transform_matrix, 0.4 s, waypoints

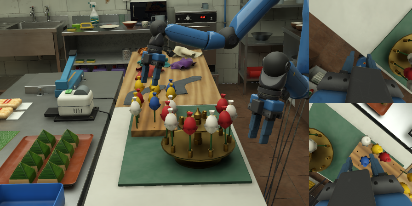R 677 -25 245, 21 21 -96, 73 -68 1, 54. L 333 502 218, 21 12 -97, 50 -87 0, 38. Base. Camera 605 1625 738, 3 -94 -34, -100 -2 -4
right matrix: 0.648 0.732 0.211 0.677 0.702 -0.681 0.206 -0.025 0.295 0.014 -0.956 0.245; gripper: 0.054
left matrix: 0.841 0.498 0.213 0.333 0.483 -0.867 0.120 0.502 0.245 0.002 -0.970 0.218; gripper: 0.038
base: 0.000 0.000 0.000

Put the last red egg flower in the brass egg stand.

right matrix: 0.675 0.695 0.247 0.735 0.654 -0.719 0.236 -0.126 0.341 0.003 -0.940 0.196
left matrix: 0.841 0.498 0.212 0.333 0.483 -0.867 0.121 0.502 0.244 0.001 -0.970 0.218
